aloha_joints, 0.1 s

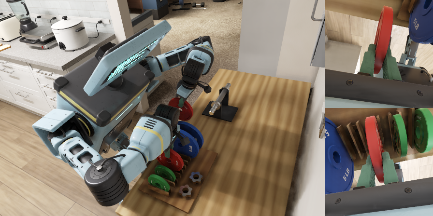R joints 133 22 -92 116 -75 88 -87, 383 -43 143, -9 -1 -100, 1 -100 1, 14. L joints 135 50 -83 127 -54 102 -99, 327 197 210, -34 1 -94, -2 -100 0, 14. Torso joints 330. Base. Camera 770 -560 884, -47 63 -62, 85 51 -13
[2.349, 0.868, -1.457, 2.213, -0.943, 1.775, -1.734, 0.13, 2.313, 0.387, -1.600, 2.031, -1.315, 1.536, -1.513, 0.13, 0.330, 0.000, 0.000, 0.000]

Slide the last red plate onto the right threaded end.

[2.352, 0.866, -1.455, 2.207, -0.933, 1.780, -1.734, 0.00, 2.376, 0.377, -1.536, 1.974, -1.230, 1.599, -1.541, 0.00, 0.330, 0.000, 0.000, 0.000]
